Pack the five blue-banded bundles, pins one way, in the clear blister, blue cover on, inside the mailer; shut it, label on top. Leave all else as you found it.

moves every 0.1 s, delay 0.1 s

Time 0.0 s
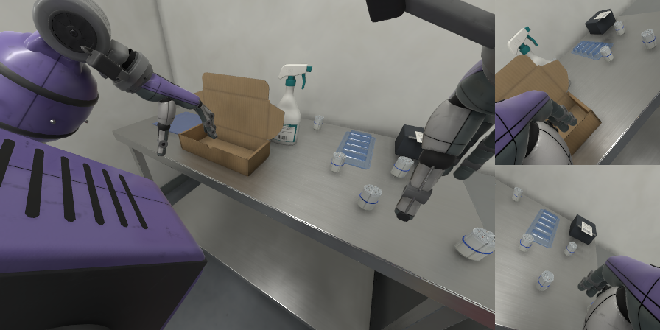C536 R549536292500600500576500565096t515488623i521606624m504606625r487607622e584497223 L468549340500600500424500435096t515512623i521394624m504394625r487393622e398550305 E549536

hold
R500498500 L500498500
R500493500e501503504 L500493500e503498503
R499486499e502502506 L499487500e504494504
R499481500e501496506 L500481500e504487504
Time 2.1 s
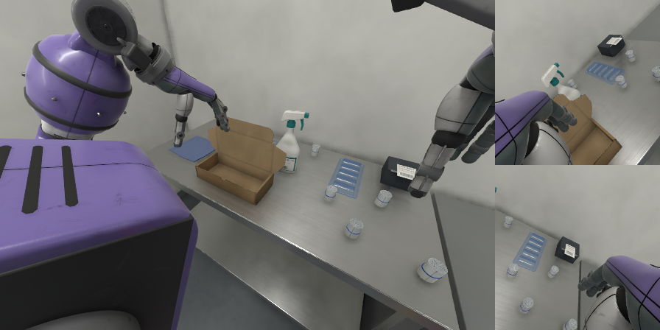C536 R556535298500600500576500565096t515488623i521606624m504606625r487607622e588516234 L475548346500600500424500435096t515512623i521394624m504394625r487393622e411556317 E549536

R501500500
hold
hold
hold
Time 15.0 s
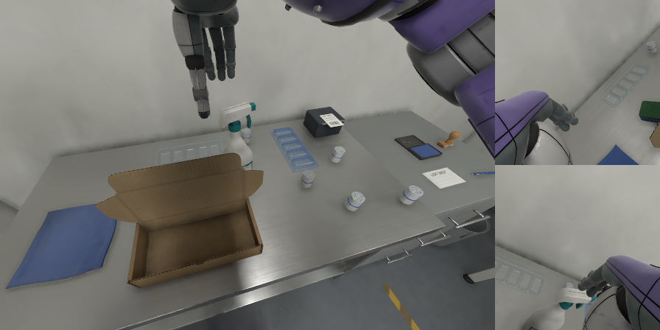C547 R485532320500600500500500600096t515488623i521606624m504606625r487607622e555513302 L396545290500600500500500400096t515512623i523394624m506394625r490460566e376554223 E500547

hold
L505505509501504501500t500497501i500506501m500503500
L510511519502508502500t500492501i500511501m500508500
L515517529503512504500t500488501i501514501m500512500
L519520535504515505500t500488500i501505500m500512500
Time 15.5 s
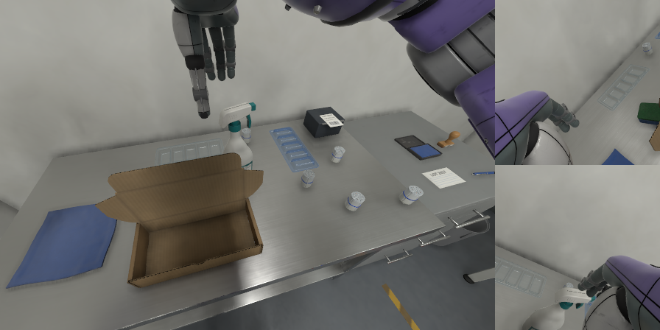C547 R485532320500600500500500600096t515488623i521606624m504606625r487607622e555513302 L399548295498600502492502400090t515507624i523404626m506399625r490460566e376552223 E500547

L521522538504517505500t500496500i500504500m500505500
L522523540504517505500t500499500i500501500
L522523540505517505500t500491501i500506500m500504500r500500499
L521523540505517505500t500497500i500501500m500502500r500499500
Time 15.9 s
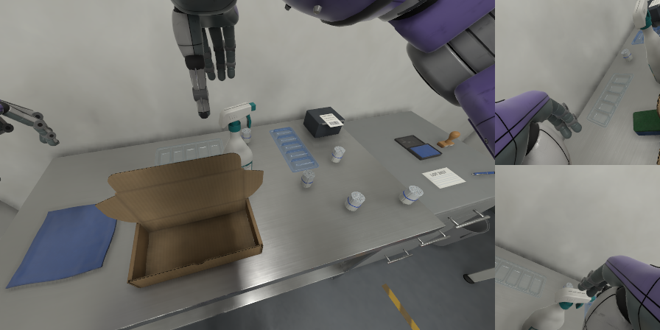C547 R485532320500600500500500600096t515488623i521606624m504606625r487607622e555513302 L408557311491599508468505405076t515499624i524409626m506407625r490460566e374544228 E500547

L521524540505518504500t500490500i500504500m500505500r500500499
L522525541505518504500t500503500i500498500m501500500r500500501
L521526540505517505500t500503500
L521528540505517505500e511454539
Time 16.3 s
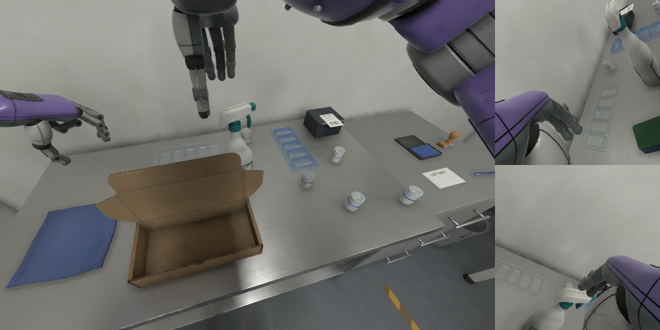C547 R485532320500600500500500600096t515488623i521606624m504606625r487607622e555513302 L417567329488598516445507417067t515493625i524411626m506411625r490460566e374523239 E500547

L521529538505516504500m500499500e516467544
L521531538505516504500e519478547
L520532537505516504500
L520533537505516504500
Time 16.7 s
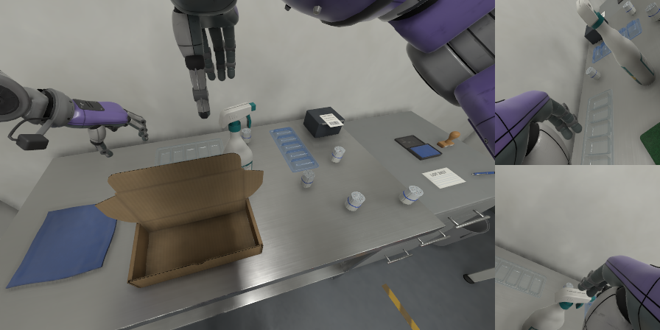C547 R485532320500600500500500600096t515488623i521606624m504606625r487607622e555513302 L425580345485596524427506432072t515496625i524410626m507410625r490460566e382512258 E500547

L520534537505516504500
L520533536505516504500
L520533536505516504500
L520533537505515504500
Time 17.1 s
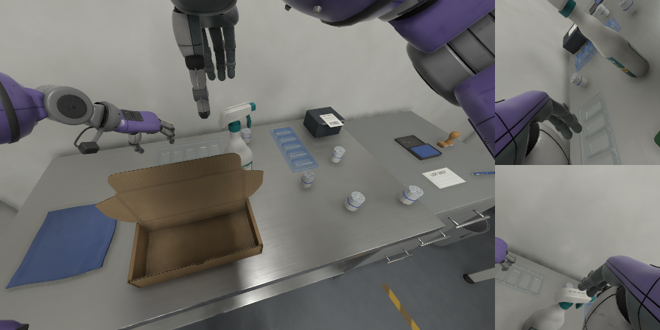C547 R485532320500600500500500600096t515488623i521606624m504606625r487607622e555513302 L433594360486593533413504451072t515496625i524410626m507410625r490460566e391522275 E500547

L519531535504514504500
L517528530504513504500
L514522523503511503500
L509516516502507502500
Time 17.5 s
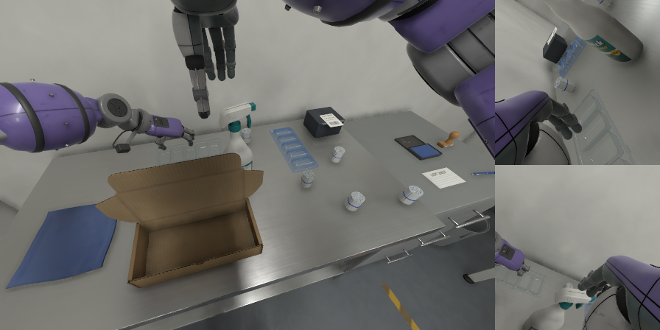C547 R485532320500600500500500600096t515488623i521606624m504606625r487607622e555513302 L441607374488591540405501470072t515496625i524410626m507410625r490460566e401536287 E500547

L505508509502504501500
hold
hold
hold
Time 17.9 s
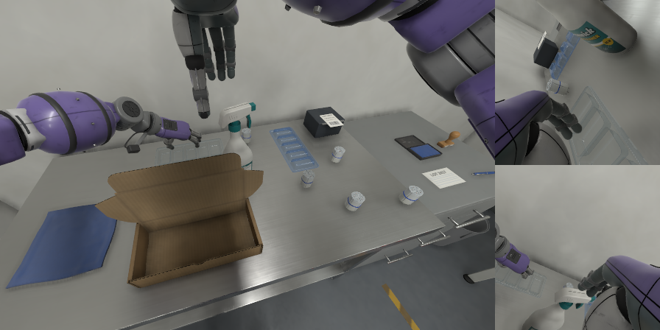C547 R485532320500600500500500600096t515488623i521606624m504606625r487607622e555513302 L443610378489590542403500475072t515496625i524410626m507410625r490460566e404539289 E500547

hold
hold
L504506504e508500507
L508514507500501500500e516500512
L508521507e518503512
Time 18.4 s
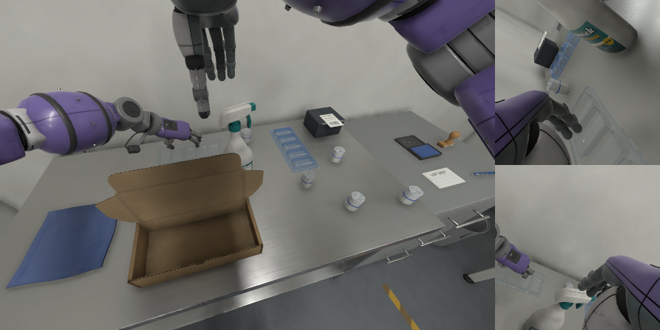C547 R485532320500600500500500600096t515488623i521606624m504606625r487607622e555513302 L444611379489590542403500475072t515496625i524410626m507410625r490460566e407539291 E500547

L504524503e516504510
L501522500e512504507
L500515500e509502505
L499509500e505502503
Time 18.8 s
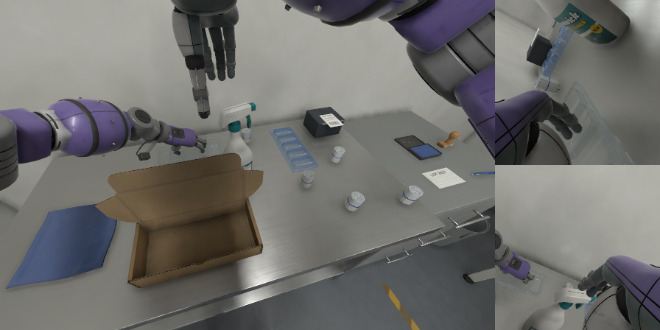C547 R485532320500600500500500600096t515488623i521606624m504606625r487607622e555513302 L445620380489590542403500476072t515496625i524410626m507410625r490460566e412540294 E500547

hold
hold
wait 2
Lt500499500i500502500m500503500
Lt500496500i500504500m500505500
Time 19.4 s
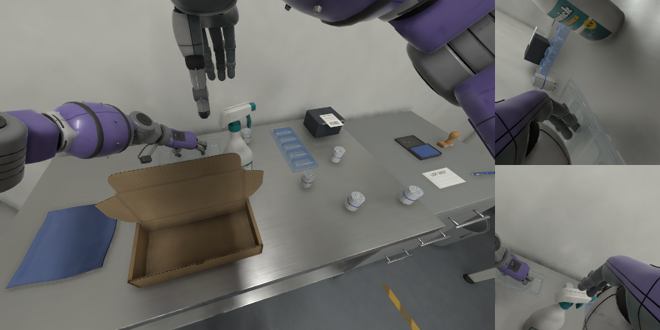C547 R485532320500600500500500600096t515488623i521606624m504606625r487607622e555513302 L445621380490590543403500476071t515496625i524410626m507410625r490460566e413540294 E500547

Li500504500m500505500
Li500505500m500505500
Lt500497500i500505500m500505500
Lt500497500i500505500m500505500
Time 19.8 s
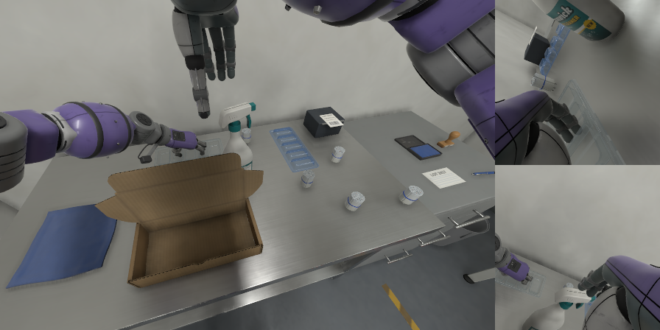C547 R485532320500600500500500600096t515488623i521606624m504606625r487607622e555513302 L445621380490590543403500476062t515492625i523414625m506417625r490460566e413540294 E500547

Lt500497500i501505500m500505500
Lt500497500i501505500m500505500
Lt500501500i501505500m500505500
Li500505500m500505500
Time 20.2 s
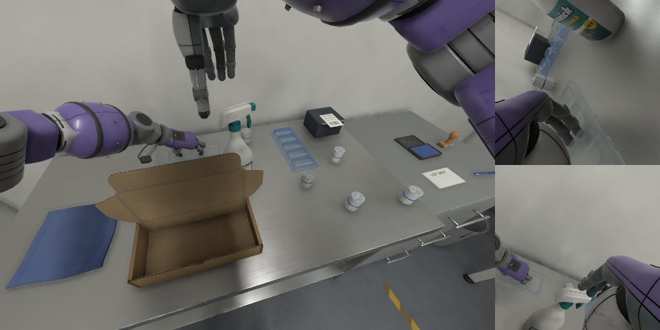C547 R485532320500600500500500600096t515488623i521606624m504606625r487607622e555513302 L445621380490590543403500476055t515491625i524419625m506423625r490460566e412540294 E500547

Li500505500m500505500
Li500505500m500505500
Li500505500m500501500
Li500505500
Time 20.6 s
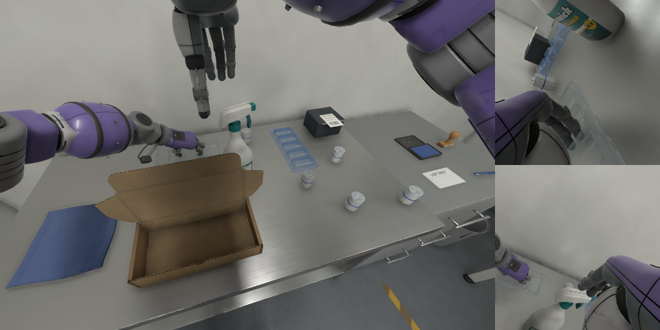C547 R485532320500600500500500600096t515488623i521606624m504606625r487607622e555513302 L445621380490590543403500476052t515493625i523424625m506427626r490460566e412540294 E500547

Lt500499500i500505500
Li500505500
Li500505500
Li501500500m500501500
Lt500494500i500501499m500503499r500500499
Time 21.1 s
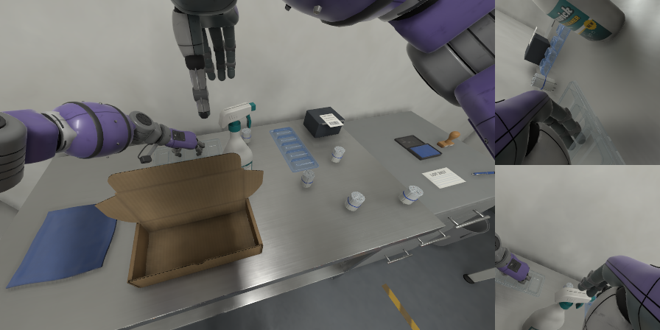C547 R485532320500600500500500600096t515488623i521606624m504606625r487607622e555513302 L445621380490590543403500476051t515493625i523428625m506427625r490460566e412540294 E500547

Lt500489500i500503499m500505499r500500497
L500500500t500487499i500505499m500506498
L501492500i500506499r500500497
L500482500t500488499i500507499r500500497
L500470501r500500497e490484495
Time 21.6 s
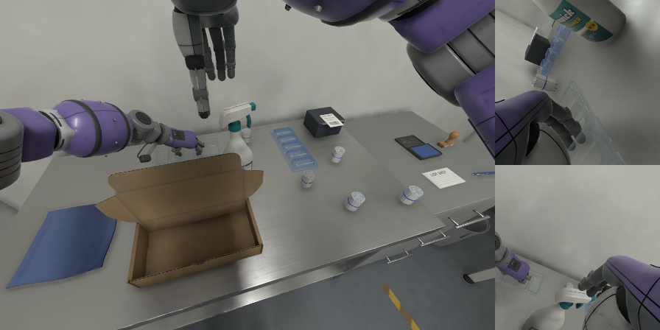C547 R485532320500600500500500600096t515488623i521606624m504606625r487607622e555513302 L445618380489590543403500476048t515492624i524428625m507428625r490460562e412537294 E500547

L500461500r500500497e488480494
L500453500e487477492
L500447501t501488499i499506499r500499497e489474492
L500449500
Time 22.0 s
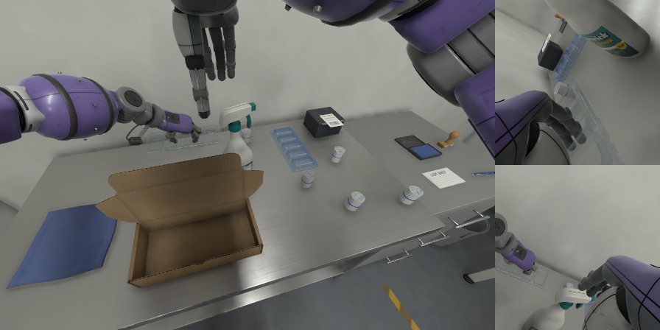C547 R485532320500600500500500600096t515488623i521606624m504606625r487607622e555513302 L445599380489590543403500476048t515492624i524428625m507428625r490460559e406528291 E500547

L500451500
L500462500t502488500m499506499r500499498
L500473500
L500487500
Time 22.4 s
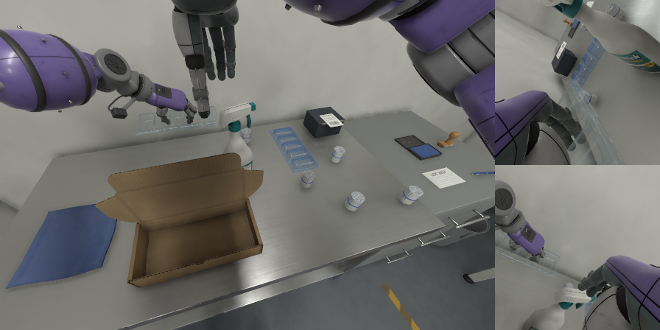C547 R485532320500600500500500600096t515488623i521606624m504606625r487607622e555513302 L445583380489590543403500476048t516492624i524428625m506428625r490458556e405519289 E500547

Lr500499499
hold
hold
B500499501
B500496505
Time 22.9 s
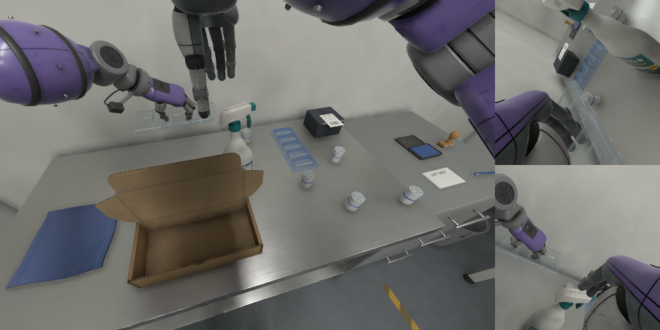C547 R485532320500600500500500600096t515488623i521606624m504606625r487607622e555513302 L445582380489590543403500476048t516492625i523428625m506429625r490457555e405519289 E500547

B500491511
Lt500487499 B500486517
B500481522
L501499500 B500477526
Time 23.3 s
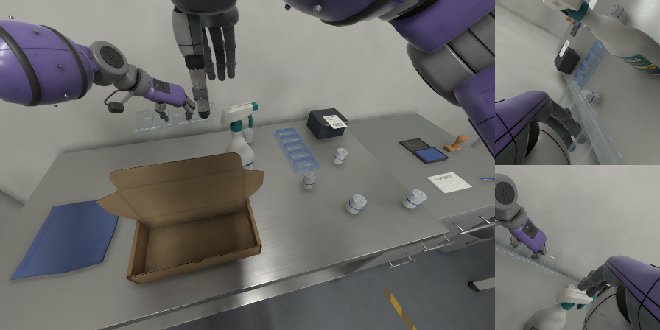C547 R485532320500600500500500600096t515488623i521606624m504606625r487607622e555513302 L445582380489590543403500476048t516492624i524428625m506428625r490457555e405519289 E500547

B501473531
B501470536
B501467539
B501465542
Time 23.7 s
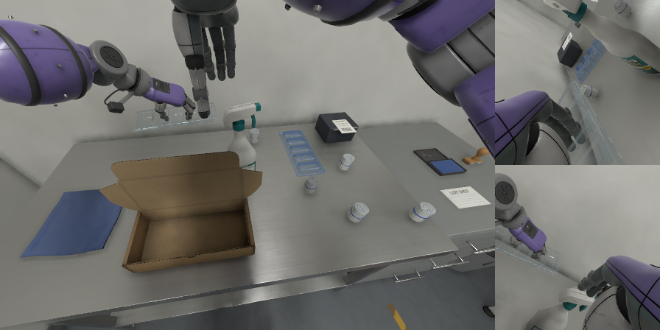C547 R485532320500600500500500600096t515488623i521606624m504606625r487607622e555513302 L445581380489590543403500476048t516492624i524428625m506428626r490457555e405519289 E500547

L501500500 B501463543
B501462545
B501462545
B501461546
